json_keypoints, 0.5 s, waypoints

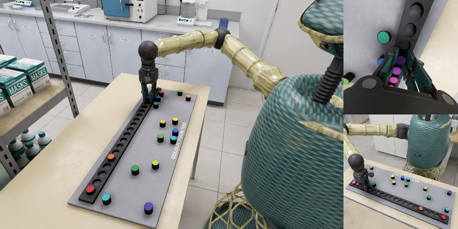R 683 -200 906, 1 0 -100, 100 7 1, 22. Camera 315 646 1486, 22 -77 -60, -95 -31 4
{"arm": {"points": [682.0, -200.0, 1026.3, 661.5, -201.3, 906.2, 703.8, -198.4, 906.5]}}

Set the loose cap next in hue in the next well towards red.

{"arm": {"points": [681.8, -199.8, 1023.0, 656.4, -201.4, 902.9, 708.8, -197.8, 903.2]}}
